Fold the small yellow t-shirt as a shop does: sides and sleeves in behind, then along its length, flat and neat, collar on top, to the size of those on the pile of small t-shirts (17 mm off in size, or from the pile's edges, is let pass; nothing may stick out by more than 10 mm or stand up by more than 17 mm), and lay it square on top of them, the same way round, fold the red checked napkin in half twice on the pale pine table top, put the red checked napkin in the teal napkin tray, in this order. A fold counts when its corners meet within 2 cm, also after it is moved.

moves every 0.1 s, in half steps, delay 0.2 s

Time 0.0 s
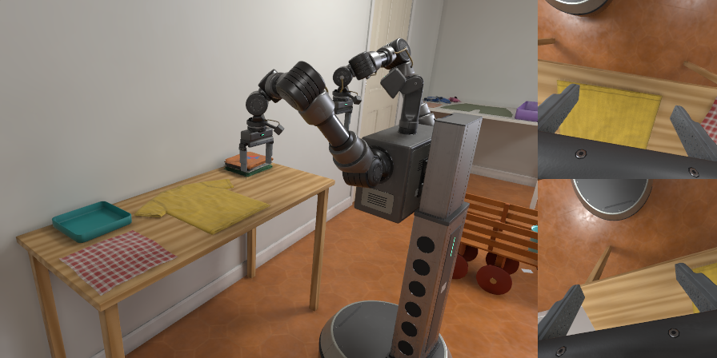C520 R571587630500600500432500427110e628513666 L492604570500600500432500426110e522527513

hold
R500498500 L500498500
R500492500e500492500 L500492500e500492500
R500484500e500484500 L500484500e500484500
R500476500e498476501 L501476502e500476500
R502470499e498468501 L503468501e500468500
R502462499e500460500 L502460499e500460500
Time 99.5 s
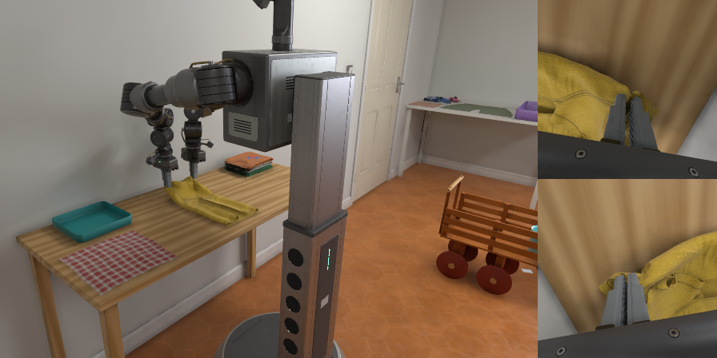C520 R421649660497600496578500437003e478558675 L399648632503600503422500563006e392549577

R521468484e508468523 L521468484
R519474485e508474518 L519472485
R516480487e508482514 L516480487
R513484490e506486510 L511486491
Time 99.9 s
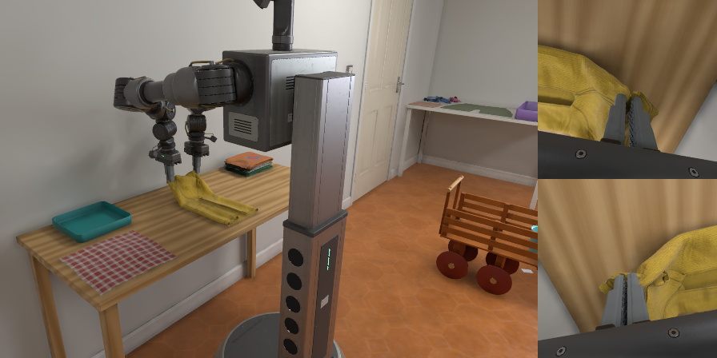C520 R425642657497600496578500437003e480552680 L403642629503600504422500563006e388545573

Re504490507 L505492497
hold
hold
hold
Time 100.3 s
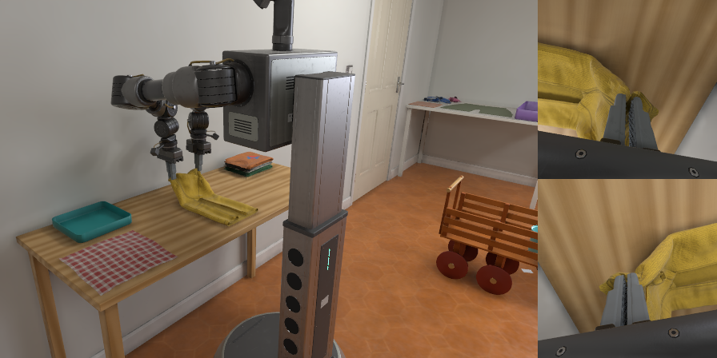C520 R427640656497600495578499437003e481551681 L405640628504600504422500563006e387544573

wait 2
R505494497501500502500 L504494495503500501500
R508488493503500505500e507484512 L510488492504500503500
R514478488504500507500e511470519 L516480487506500506500
R521472484505500509500e512470521 L521476484507500508500
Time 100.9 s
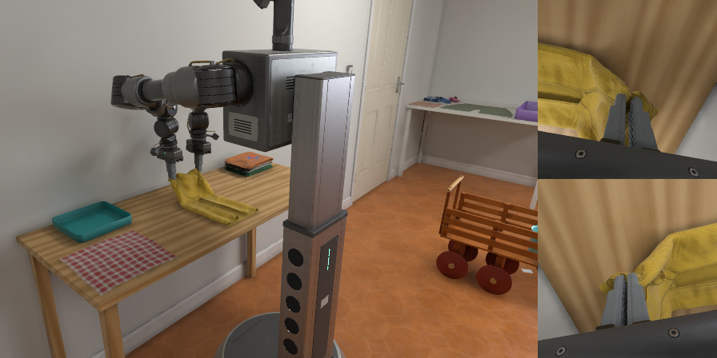C520 R427639655496600496578500437003e481550683 L405639628503600505422500563006e386544571

R528470480508500510500e513470520 L526472481509500509500e487482484
R531468478509500511500e509464516 L530470479510500510500e489478488
R532472475509500511500e507470512 L532472475509500511500
R532474475509500511500e505478509 L533476473509500511500
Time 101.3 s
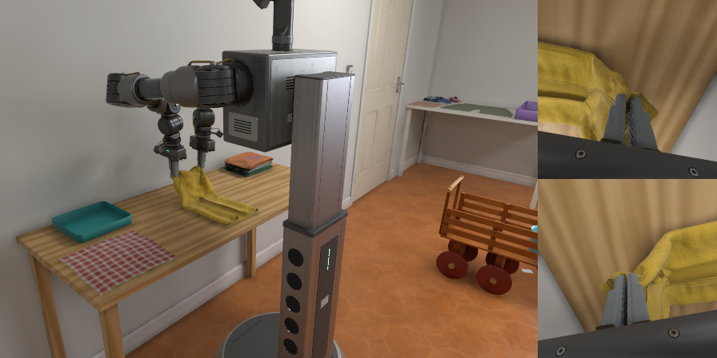C520 R431634652489599501578509438003e484543686 L410634624498599510422492562006e384540568

R533476473509498511500e500476504 L533478473510500510500
R535478472509498511500e492464498 L533480473510502510500
R538482470508500510500e488468491 L536482471508502510500e507478517
R538482470508500510500e482468485 L539484471508500510500e515466531
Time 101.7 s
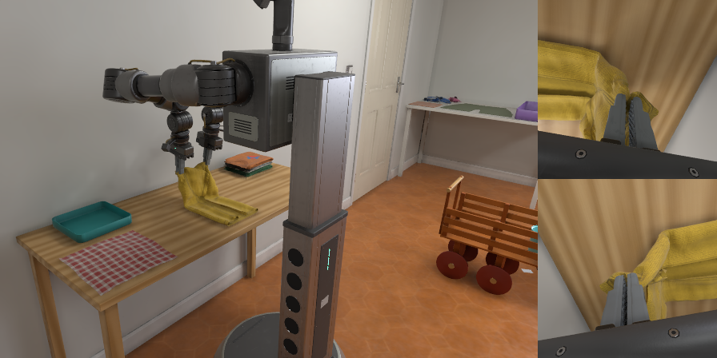C520 R438628647481598506577519439003e484537687 L416629619490598517423481561006e383538568

R536486473508500510500e478468480 L537486472508500510500e524460539
R533490477507500508500e476474477 L535490476507500508500e525464541
R526492481504500507500e481480478 L526494481505500504500e519474531
R517494486e482484485 L516496487502500503500
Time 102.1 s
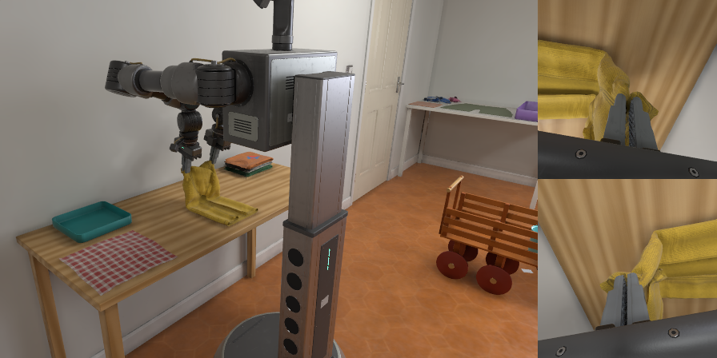C520 R446625641474596512575528440003e480531684 L424626613483596523425472560006e387530575

R509496491501500502500e487486489 L507498492
Re494494494
L500498500
L502502499500500500500
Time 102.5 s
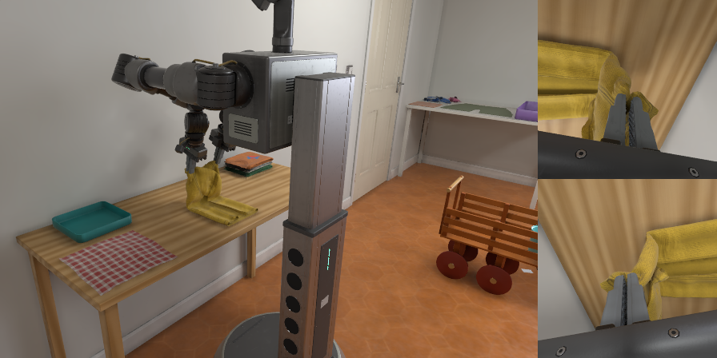C520 R449624638471595513574531440003e477528681 L427625611481595525426469560006e389528578

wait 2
R500500500
hold
L498500501
R499500503 B499500500
R497500504 L497500504 B498500500
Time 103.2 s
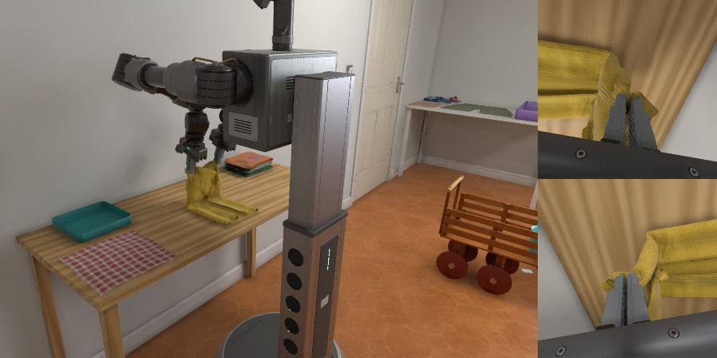C520 R449624638471595513574531440003e477528681 L427625611481595525426469560006e389529578

R496500505 L496500505 B497500500
R496500505 L496498505 B496500500
R494500506 L494500506 B495500500
R490498508 L491500509 B494500500
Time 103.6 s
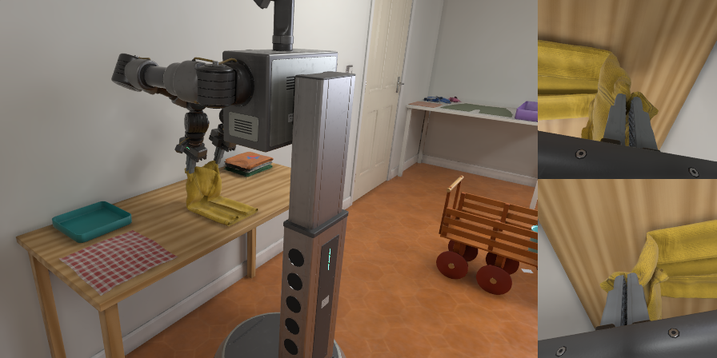C520 R449624639471595513574531440003e479529681 L426625611481595525426469560006e390529576

R489498509 L490500510 B493500501
R488500511 L487498510 B492500501
R486500512 L485498510 B491500500
R486500512 L484500513 B490500500
